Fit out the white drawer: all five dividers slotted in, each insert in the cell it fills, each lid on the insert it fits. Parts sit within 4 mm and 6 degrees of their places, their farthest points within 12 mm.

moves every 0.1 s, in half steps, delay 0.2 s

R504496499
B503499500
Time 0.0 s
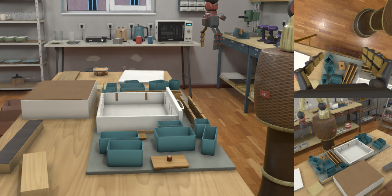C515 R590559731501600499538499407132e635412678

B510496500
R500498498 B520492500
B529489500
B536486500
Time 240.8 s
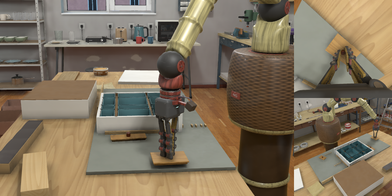C515 R517610506501600500436501423013e569466561

R499446601500466500500
R498454606502466500500
R498458606502466500500
R498464608502466500500
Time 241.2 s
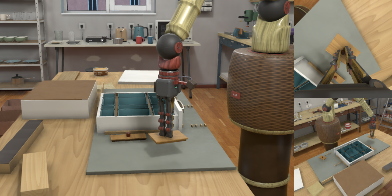C515 R516599525500600499455500410013e570451573

R498466609502466500500
R498468609502466500500
R498470609502464500500
R499474611502464500500
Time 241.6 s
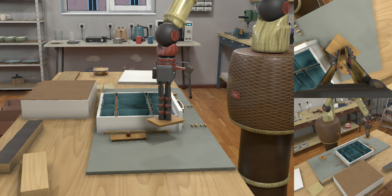C515 R516592547501600499479499402013e570441585

R499474611502466500500
R497476612502466500500
R497480612502466500500
R497484614502466500500
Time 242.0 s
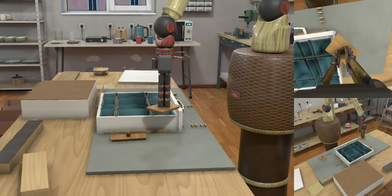C515 R515588569501600499504499400013e571433598

R497484612502466500500
R497486612502466500500
R497490614502466500500
R499496615502466500500
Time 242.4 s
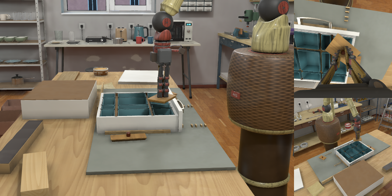C515 R515585592501600499528499404013e571429611

R497498614502466500500
R499506611502466500500
R496514608502466502500
R498528593502468502500
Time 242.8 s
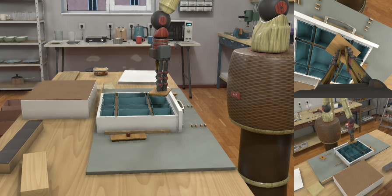C515 R515585615502600499551499414013e570427623

R499538573502472500500
R498538543502480500500
R499530520502488502500
R503516506
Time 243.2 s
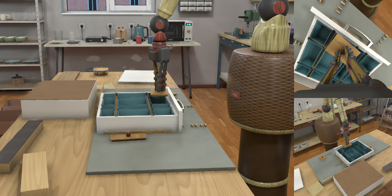C515 R514592630502600500567498426013e566432631

hold
R502494498500500500500
hold
hold
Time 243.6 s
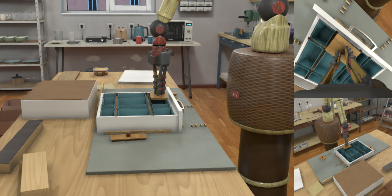C515 R514595631501600500568499427013e565433632

hold
hold
R502498500
R504498497
hold
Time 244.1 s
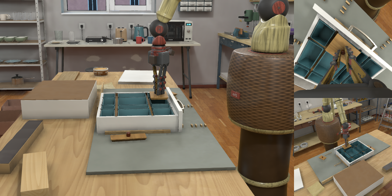C515 R514595631502600500568499427013e564433632

hold
R502496500
hold
hold
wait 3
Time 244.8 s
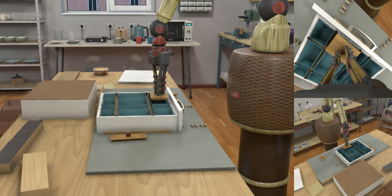C515 R514595631502600500568499427013e564433631

R502502500500494502500
R504510499501490504500
R504516499
R502516500
R502514500
R502512500
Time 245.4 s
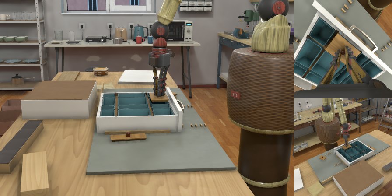C515 R514598631500600501572501430013e563436631

R502508500
R502504500
hold
hold
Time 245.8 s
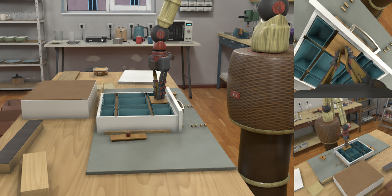C515 R514601631500600501572500430013e562437631

R504500499500500500513
hold
hold
hold
hold
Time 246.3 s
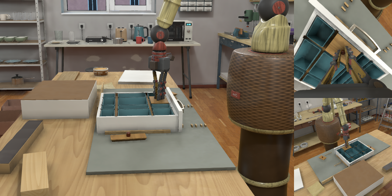C515 R514601631500600501572500430015e562437631

hold
R504492499
R504474499
R504450514500500502503
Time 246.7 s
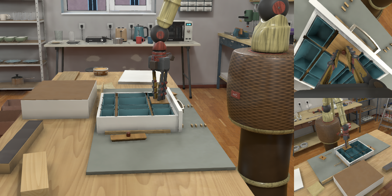C515 R514601631500600500572500430026e562437631

R509426535
R518430562500500500500
R520450588
R522478606
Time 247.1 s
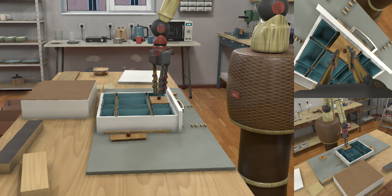C515 R515590635499600501572501430027e570428635

R521494612
R523506612
R525512611
R525518610502500498500
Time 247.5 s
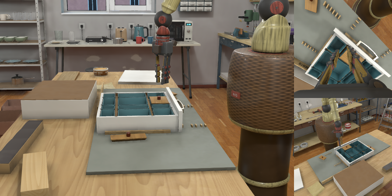C515 R519586656500600500572500430029e573427648

R525522610
R523526610502498500500
R524530608
R524534606
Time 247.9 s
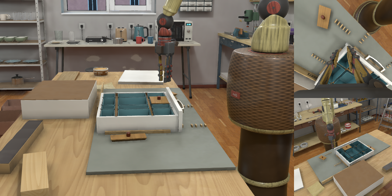C515 R524590679501600499572499430029e573431662

R524536606
R521538600
R519538588502500500500
R516534566
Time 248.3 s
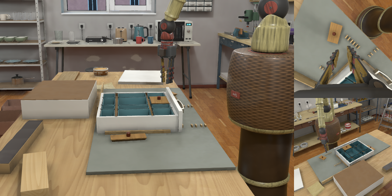C515 R529598701500600499572499431029e572438676

R510528541
R505518519
hold
R502498502
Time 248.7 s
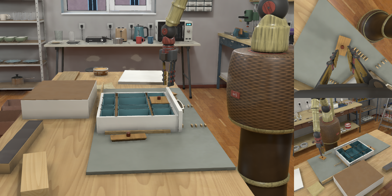C515 R531605713501600499572499431029e572444683

hold
hold
R502510500
R504522499502500498500
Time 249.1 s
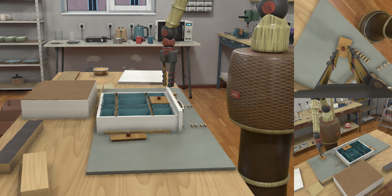C515 R531606714501600499572499431029e572444683

R504536499
R502540500
R504534497
R502520500
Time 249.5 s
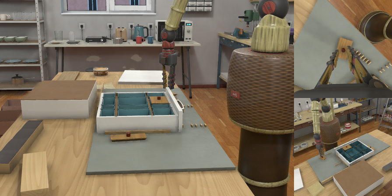C515 R531612714502600500572498431029e569450685

hold
R504500497
hold
R504500499500500500490
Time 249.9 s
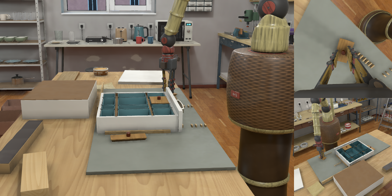C515 R531616714502600500572499431029e568452685

R504500499500500500490
R504500499500500500490
hold
hold
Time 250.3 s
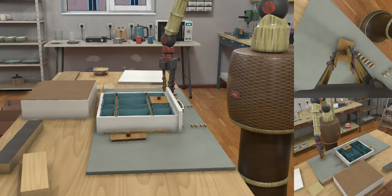C515 R531616714501600500572499431029e568452685

R504500497500500500472
hold
R502500500
hold
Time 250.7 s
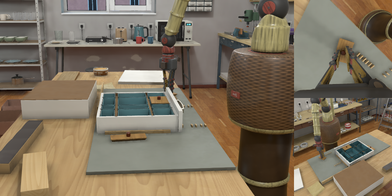C515 R531615714501600500572499431014e568452686

hold
R502496500
hold
R502496500500500500516
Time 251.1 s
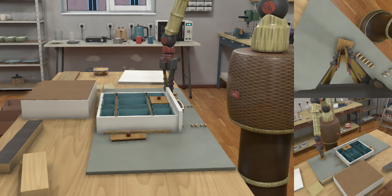C515 R531616714501600500572499431013e568452685

hold
hold
hold
hold
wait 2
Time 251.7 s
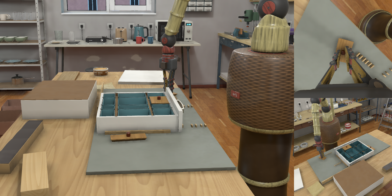C515 R531616714502600500572499431022e568452685

hold
hold
R502488500
R502478500
R502462500
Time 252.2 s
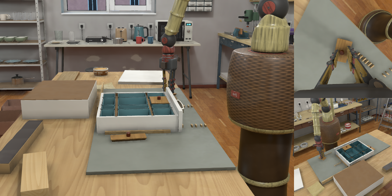C515 R531615714502600500572499431029e568452685

R504454497
R502456500
R502468498
R502482500
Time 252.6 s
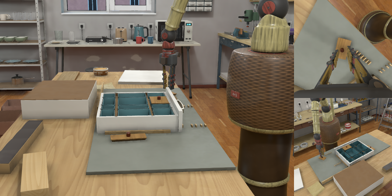C515 R531607714501600500572499431029e571445683

hold
R502496500
hold
hold
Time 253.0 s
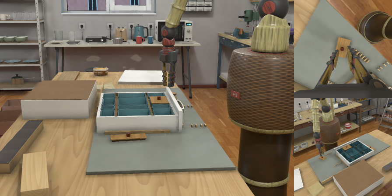C515 R531606714502600500572499431029e571444683

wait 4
R500508500500494502500
R496520503500490502500
R498534502
R500538500
